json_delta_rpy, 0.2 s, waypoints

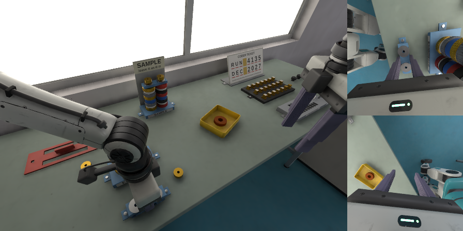R 377 -320 1052, 0 0 -100, -98 21 0, 69. L 321 57 874, 0 0 -100, 91 42 0, 32. Base. Head -4 41. Camera 154 -6 1328, 75 -6 -66, -8 -100 0

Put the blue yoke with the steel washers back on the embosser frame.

{"left": {"position": {"x": 0.0, "y": 0.0, "z": 5.0}, "rotation": {"roll": 0.0, "pitch": -0.1, "yaw": 0.0}, "grip": 0.17}, "base": {"forward": 0.2, "left": 0.0, "turn_left": 0.0}}
